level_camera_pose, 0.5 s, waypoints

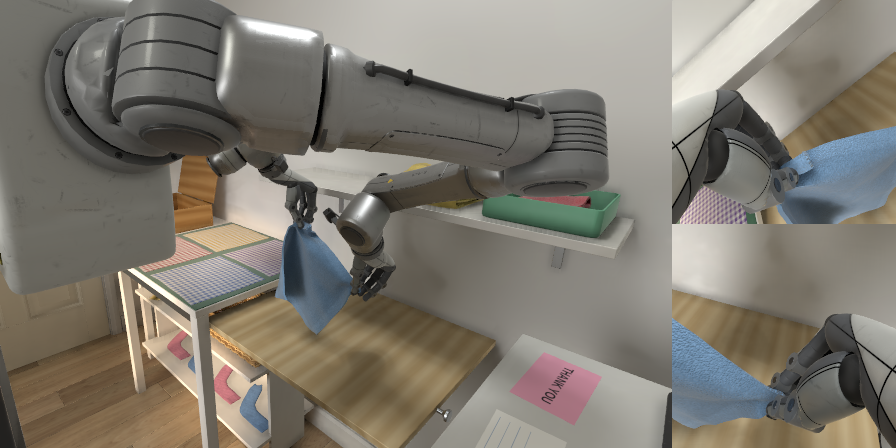R 60 387 790, -31 93 22, 75 10 65, 0, tips 17 42 135, 26 55 136, 10 56 137, -11 51 132. L -77 268 890, 1 100 2, -72 2 -69, 0, tips 19 -49 131, 19 -64 136, 6 -61 135, -11 -56 131. Base. Camera 1299, 1 29 96, 100 -2 0
R515597447469593522575510565000t500500500i500500500m500500500r500500500 L481567473501600502428502431000t500500500i500500500m500500500r500500500 B500500500

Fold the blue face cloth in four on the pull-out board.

Rt506543477i492474487m495485491 Lt503473485i502525489m500511495
